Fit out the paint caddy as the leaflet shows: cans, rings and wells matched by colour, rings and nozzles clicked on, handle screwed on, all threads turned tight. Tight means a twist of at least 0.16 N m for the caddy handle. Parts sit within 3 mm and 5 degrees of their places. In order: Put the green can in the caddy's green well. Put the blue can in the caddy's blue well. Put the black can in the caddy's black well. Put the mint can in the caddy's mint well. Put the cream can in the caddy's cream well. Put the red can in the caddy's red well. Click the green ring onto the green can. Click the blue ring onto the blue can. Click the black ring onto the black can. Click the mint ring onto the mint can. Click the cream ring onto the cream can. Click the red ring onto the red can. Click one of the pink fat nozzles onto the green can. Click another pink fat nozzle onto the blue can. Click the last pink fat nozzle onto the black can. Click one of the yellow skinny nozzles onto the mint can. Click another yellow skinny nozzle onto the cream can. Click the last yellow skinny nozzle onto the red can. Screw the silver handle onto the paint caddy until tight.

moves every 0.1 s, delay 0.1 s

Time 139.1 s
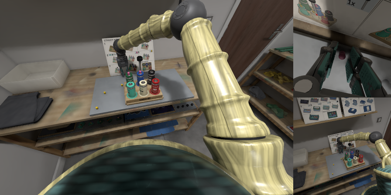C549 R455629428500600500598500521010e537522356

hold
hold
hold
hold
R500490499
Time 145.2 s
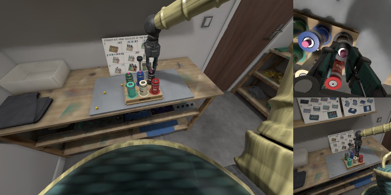C549 R509589393500600500598500521025e592481323

R456488475e472487496
R452495472e468489498
R452501471e466491500
R453503472e465493500
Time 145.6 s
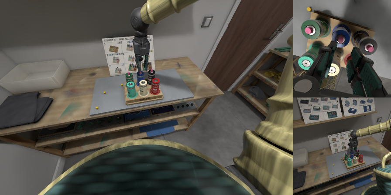C549 R490584382500600500598500520032e579476321

R452505472e464494501
R452507471e463495501
R453509471e462497501
R453511472e461499500
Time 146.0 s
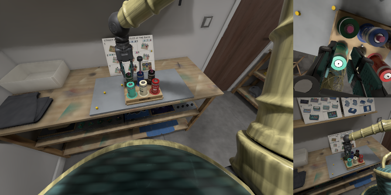C549 R469587369501600500598499520032e562474321

R453513473500499501500e460501500
R454514473e459502500
R454516472e458504500
R455518473e457506499
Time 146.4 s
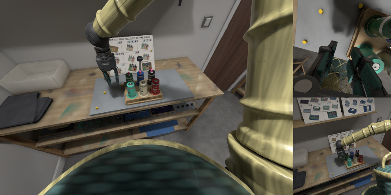C549 R449593357501600500598499521032e543474321

R455520473e457508498
R456522474e457509498
R459527476e457512499
R465533479e459515500
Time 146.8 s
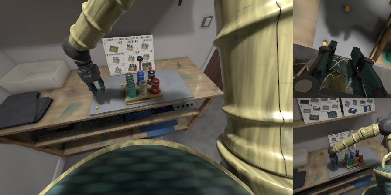C549 R430602346501600500598499521032e523478320

R475536485e466516503
R485535492e479519511
R494527497e493520518
R499519499e499514514
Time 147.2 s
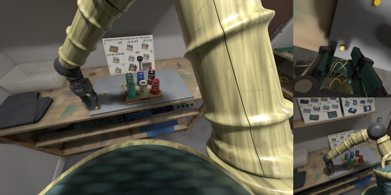C549 R420617340501600500598499521032e513487324

R501509500
hold
hold
R500499501
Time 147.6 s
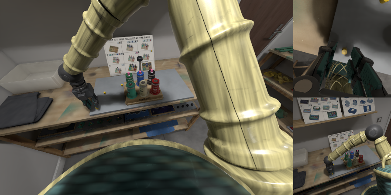C549 R420621340500600500598500521032e513488326

hold
hold
R503505500
R506511500
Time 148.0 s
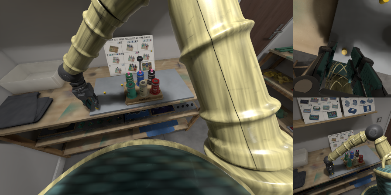C549 R420621340500600500598500521032e513488326

R504514499
R502514499
R501513499
R501509500
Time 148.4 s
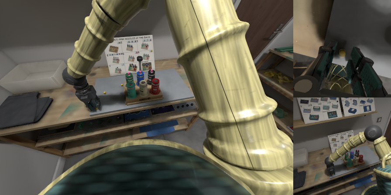C549 R422627340500600500598500521032e511490326

R500505500
hold
hold
R500499500500500500467
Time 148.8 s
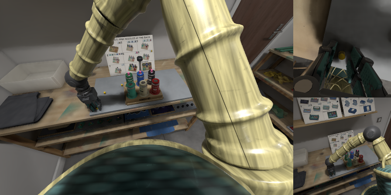C549 R422629340500600500598500521032e510491327

hold
hold
hold
hold
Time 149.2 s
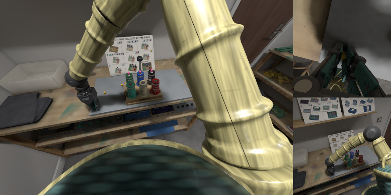C549 R422629340500600500598500521009e510491327

hold
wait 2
R502489500
R505478502e516491499
R516468508e529486501
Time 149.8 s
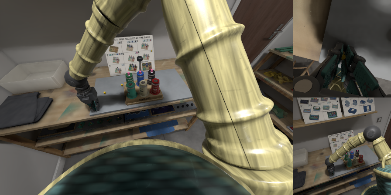C549 R422626340500600500598500521008e513488326

R528464515e539483500
R536464519e546482500
R541468520e548486501
R542470523e547487500
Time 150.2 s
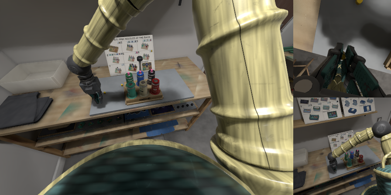C549 R435611347499600500598501521008e532481326

R543472523e547489499
R544473523e547491497
R544473523e546493495
R544472523e545494494
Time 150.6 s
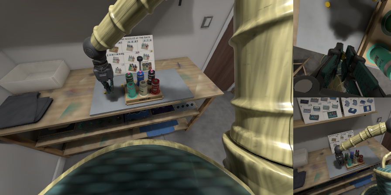C549 R454598356499600500598501521008e554477325

R543473522e543495494
R539478520e537497494
R533483518e530499495
R522493513e518501498
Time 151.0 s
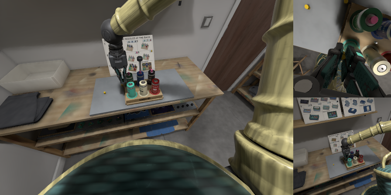C549 R471588365499600500598501521008e571475322

R513502507e508502501
R505505503e502501501
Re499500501
hold
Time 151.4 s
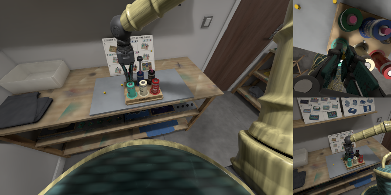C549 R476588368500600500598500521008e573476322

hold
R502502492
R503505485
R503505484
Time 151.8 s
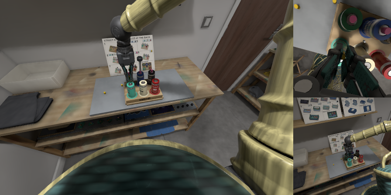C549 R477589366500600500598500521008e574475321

R502505488
R501506493
R501505497e500503502
R500505499e500504503
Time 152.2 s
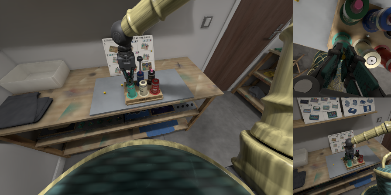C549 R478591362500600500598500521008e574474320

R500506500e499503503
R500507500e497502503
R500508500e497502503
R500510500e496503504
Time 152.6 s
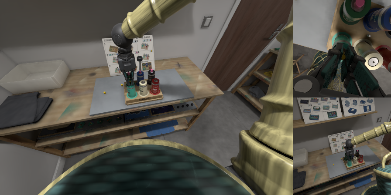C549 R478593362500600500598500521008e573475321

R500513500e496504505
Re496503504
R500509500
hold
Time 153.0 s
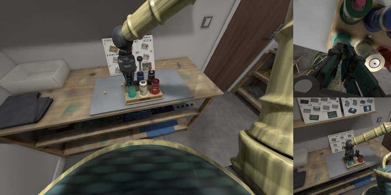C549 R478594362500600500598500521008e573475322

hold
R500506500
R500502500
R500499500
R500497500
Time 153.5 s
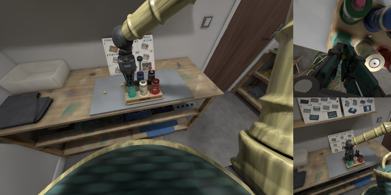C549 R478594362500600500598500521008e573475321

R500496500
hold
hold
hold
R499501499
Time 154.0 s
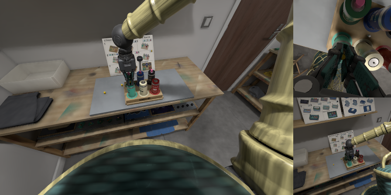C549 R478593362500600500598500521008e573475321

R499503499500500500517
hold
hold
hold
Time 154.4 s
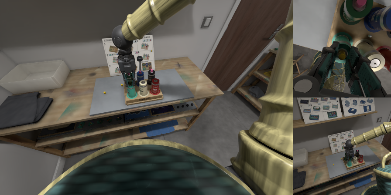C549 R478594361500600500598500521025e573475321

hold
hold
R498490500e503499498
R494480502e502498496
R477481505e485499501
